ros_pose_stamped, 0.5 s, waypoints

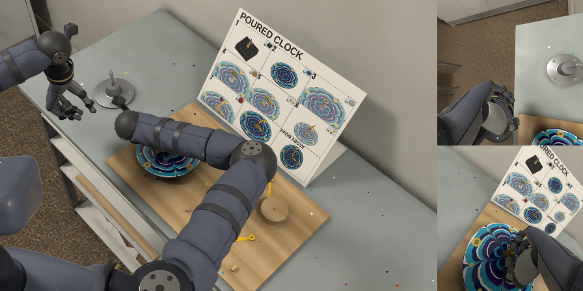R 578 -181 41, 3 -2 -100, 61 -79 4, 8, tips 17 30 106, 18 62 108, 6 45 63, -10 43 55, -22 42 51. L 598 37 147, -5 -57 -82, -7 -81 58, 32, tips 15 -23 124, 24 -70 125, 6 -70 125, -10 -41 66, -22 -39 60. Base. Camera -191 -281 1112, 60 -2 -80, 5 -100 6
right_pose: {position: {x: 0.5782, y: -0.1809, z: 0.0414}, orientation: {x: 0.947, y: 0.322, z: 0.009, w: 0.016}}
right_gripper: {position: 0.0082}
right_thumb: {thumb_x: 0.0175, thumb_y: 0.0303, thumb_z: 0.1063}
right_index: {index_x: 0.0179, index_y: 0.0623, index_z: 0.1081}
right_middle: {middle_x: 0.0063, middle_y: 0.0448, middle_z: 0.0625}
right_ring: {ring_x: -0.0105, ring_y: 0.0434, ring_z: 0.0554}
right_little: {little_x: -0.0221, little_y: 0.0418, little_z: 0.0506}
left_pose: {position: {x: 0.5982, y: 0.0370, z: 0.1471}, orientation: {x: 0.952, y: -0.039, z: -0.014, w: 0.302}}
left_gripper: {position: 0.0324}
left_thumb: {thumb_x: 0.0146, thumb_y: -0.0226, thumb_z: 0.1240}
left_index: {index_x: 0.0236, index_y: -0.0698, index_z: 0.1250}
left_middle: {middle_x: 0.0062, middle_y: -0.0703, middle_z: 0.1253}
left_ring: {ring_x: -0.0101, ring_y: -0.0407, ring_z: 0.0659}
left_little: {little_x: -0.0215, little_y: -0.0394, little_z: 0.0595}
base: {forward: 0.0000, left: 0.0000, turn_left: 0.000}

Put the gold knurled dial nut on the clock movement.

right_pose: {position: {x: 0.5802, y: -0.1815, z: 0.0391}, orientation: {x: 0.717, y: 0.697, z: 0.012, w: 0.011}}
right_gripper: {position: 0.0152}
right_thumb: {thumb_x: 0.0168, thumb_y: 0.0249, thumb_z: 0.1063}
right_index: {index_x: 0.0183, index_y: 0.0666, index_z: 0.1082}
right_ring: {ring_x: -0.0107, ring_y: 0.0437, ring_z: 0.0552}
right_little: {little_x: -0.0217, little_y: 0.0418, little_z: 0.0506}
left_pose: {position: {x: 0.5987, y: 0.0369, z: 0.1468}, orientation: {x: 0.952, y: -0.039, z: -0.014, w: 0.302}}
left_gripper: {position: 0.0323}
left_thumb: {thumb_x: 0.0145, thumb_y: -0.0228, thumb_z: 0.1240}
left_index: {index_x: 0.0236, index_y: -0.0698, index_z: 0.1249}
left_middle: {middle_x: 0.0062, middle_y: -0.0698, middle_z: 0.1252}
left_ring: {ring_x: -0.0101, ring_y: -0.0408, ring_z: 0.0653}
left_little: {little_x: -0.0209, little_y: -0.0395, little_z: 0.0589}
